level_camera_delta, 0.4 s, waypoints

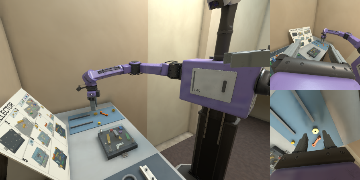R -282 369 784, 1 100 0, -12 0 99, 50. L 231 27 309, -89 9 45, 45 3 89, 94. Base. Camera 429, -1 31 95, 100 2 0

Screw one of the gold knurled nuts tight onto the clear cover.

R500515501500500500500 L500501500 B500500500
